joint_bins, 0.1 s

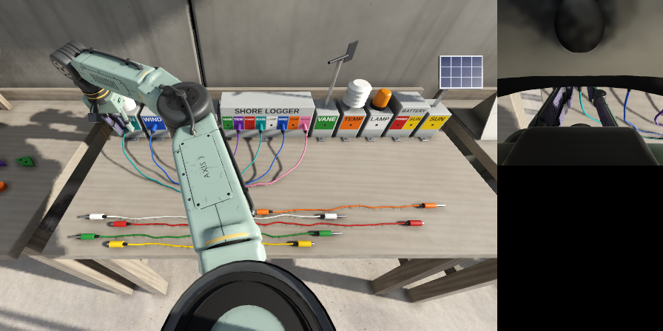R joints -12 98 -95 51 90 -87 63, 805 413 74, 17 0 -99, -1 -100 0, 22. Torso joints 619. Base. Head 0 50. Camera 233 0 564, 64 0 -77, 0 -100 0

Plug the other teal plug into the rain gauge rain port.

128 128 128 128 128 128 128 55 128 128 128 128 128 128
